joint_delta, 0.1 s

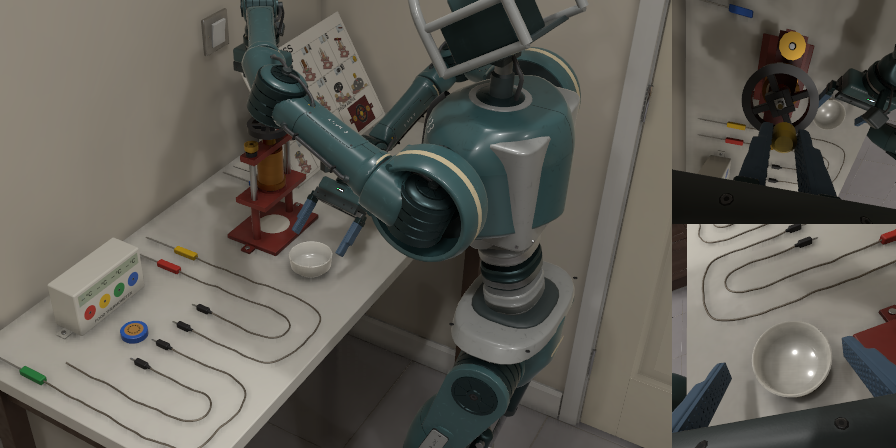R joints 77 42 -112 113 -107 17 -7, 386 -3 917, 13 75 -65, 99 -16 1, 110. L joints 109 -5 -98 49 -70 96 -38, 536 -42 1163, -1 0 -100, -100 1 1, 23. Torso joints 465. Base. Camera -448 1280 2021, 43 -70 -57, -85 -52 0

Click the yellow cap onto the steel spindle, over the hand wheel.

R500499500500499501501500 L485458495440491492484490 B500500500
